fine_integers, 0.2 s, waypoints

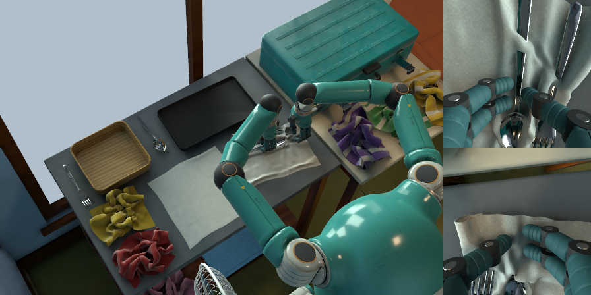R 544 -133 798, -2 1 -100, -100 1 2, 12, tips 0 -15 146, 12 14 147, -12 14 146. L 567 -5 801, -2 1 -100, 98 -19 -2, 8, tips 0 13 146, 12 -12 147, -12 -12 147. Base. Camera -211 707 2466, 43 -29 -85, -53 -85 2
54445,-13285,79751,22040,-22335,-351,1159,0,-1453,14585,1152,1425,14700,-1152,1408,14626,56729,-467,80113,-24126,-19877,103,776,0,1285,14552,1151,-1190,14693,-1152,-1211,14679,0,0,0

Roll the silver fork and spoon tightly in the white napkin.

54414,-13308,79127,21929,-22214,-445,1612,0,-2024,14753,1152,1404,14611,-1152,1424,14635,56785,-476,80077,-24093,-19905,113,0,0,757,14397,1152,-589,14692,-1152,-475,14687,58,58,-1
